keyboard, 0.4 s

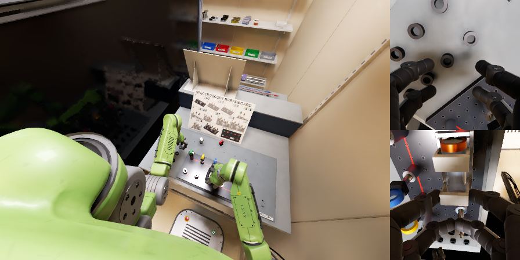R 84 686 221, -23 94 24, -42 13 -90, 27, tips 18 -21 146, 18 22 146, -18 6 141, -18 -6 141. L -111 736 421, 0 100 0, 93 0 38, 47, tips 18 31 147, 18 -32 147, -18 -31 147, -18 31 146. Base. Camera 822, 0 79 61, 100 0 0

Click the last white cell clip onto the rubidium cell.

R> a5 f5 w2 k2 l5 x14 L> x1
